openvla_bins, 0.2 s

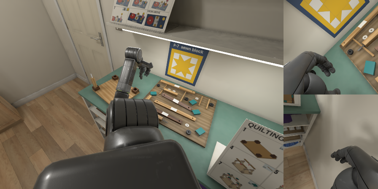R 355 576 2, -25 70 67, 97 17 19, 96, tips 15 -12 123, 21 106 124, 4 106 125, -13 107 122, -28 104 102. L 14 -129 794, -11 65 75, -62 54 -56, 36, tips 15 -21 124, 23 -72 125, 7 -72 125, -10 -40 66, -22 -39 59. Base. Head 79 44. Camera 622, 0 -72 -69

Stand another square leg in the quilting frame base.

128 128 128 128 128 128 255 128 128 128 128 128 128 128 128 128 128 128 128 128 128 128 163 134 130 110 141 111 96 128 128 128 128 128 128 128 128 128 128 128 128 128 128 128 128 128 128 128 128
